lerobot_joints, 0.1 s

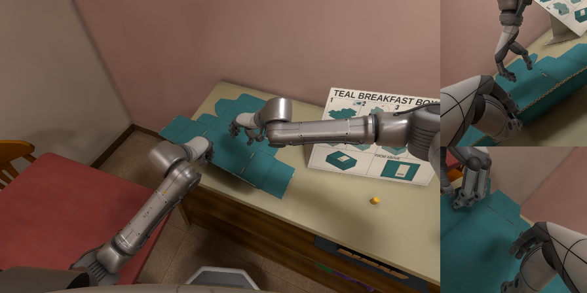R joints 66 44 -91 101 43 -35 39, 645 -45 54, 6 -3 -100, 58 81 1, 50, tips 13 17 134, 25 83 135, 6 84 135, -11 84 131. L joints 6 14 -33 123 6 -71 14, 534 82 57, 18 -10 -98, -86 46 -21, 0, tips 17 -42 133, 24 -56 134, 7 -57 134, -11 -56 132. Torso joints 771. Base. Head 4 52. Camera 130 5 663, 61 4 -79, 7 -100 0
{"right_j1.pos": 66.1, "right_j2.pos": 43.5, "right_j3.pos": -91.1, "right_j4.pos": 101.1, "right_j5.pos": 42.5, "right_j6.pos": -34.6, "right_j7.pos": 38.5, "right_grip.pos": 48, "right_thumb_x.pos": 13.1, "right_thumb_y.pos": 17.4, "right_thumb_z.pos": 134.3, "right_index_x.pos": 24.9, "right_index_y.pos": 83.4, "right_index_z.pos": 135.3, "right_middle_x.pos": 6.4, "right_middle_y.pos": 83.5, "right_middle_z.pos": 135.4, "right_ring_x.pos": -11.3, "right_ring_y.pos": 84.1, "right_ring_z.pos": 131.3, "left_j1.pos": 6.3, "left_j2.pos": 14.5, "left_j3.pos": -33.0, "left_j4.pos": 123.0, "left_j5.pos": 5.6, "left_j6.pos": -71.1, "left_j7.pos": 14.2, "left_grip.pos": 0, "left_thumb_x.pos": 17.3, "left_thumb_y.pos": -42.4, "left_thumb_z.pos": 133.3, "left_index_x.pos": 24.5, "left_index_y.pos": -56.4, "left_index_z.pos": 134.3, "left_middle_x.pos": 6.8, "left_middle_y.pos": -57.1, "left_middle_z.pos": 134.3, "left_ring_x.pos": -11.3, "left_ring_y.pos": -56.1, "left_ring_z.pos": 131.6, "t1.pos": 771.4, "forward.pos": 0.0, "left.pos": 0.0, "turn_left.pos": 0.0, "pan.pos": 4.0, "tilt.pos": 52.1}

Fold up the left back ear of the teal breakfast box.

{"right_j1.pos": 66.1, "right_j2.pos": 43.5, "right_j3.pos": -91.1, "right_j4.pos": 101.1, "right_j5.pos": 42.5, "right_j6.pos": -34.6, "right_j7.pos": 38.6, "right_grip.pos": 48, "right_thumb_x.pos": 12.8, "right_thumb_y.pos": 17.7, "right_thumb_z.pos": 134.2, "right_index_x.pos": 25.1, "right_index_y.pos": 83.9, "right_index_z.pos": 135.5, "right_middle_x.pos": 6.4, "right_middle_y.pos": 83.6, "right_middle_z.pos": 135.3, "right_ring_x.pos": -11.2, "right_ring_y.pos": 84.0, "right_ring_z.pos": 131.4, "left_j1.pos": 6.3, "left_j2.pos": 14.4, "left_j3.pos": -33.0, "left_j4.pos": 123.0, "left_j5.pos": 5.5, "left_j6.pos": -71.2, "left_j7.pos": 14.2, "left_grip.pos": 0, "left_thumb_x.pos": 20.1, "left_thumb_y.pos": -71.5, "left_thumb_z.pos": 118.6, "left_index_x.pos": 21.5, "left_index_y.pos": -40.4, "left_index_z.pos": 127.3, "left_middle_x.pos": 5.8, "left_middle_y.pos": -49.8, "left_middle_z.pos": 130.3, "left_ring_x.pos": -11.2, "left_ring_y.pos": -50.1, "left_ring_z.pos": 128.7, "t1.pos": 771.4, "forward.pos": -0.1, "left.pos": -0.1, "turn_left.pos": 0.0, "pan.pos": 4.1, "tilt.pos": 52.1}
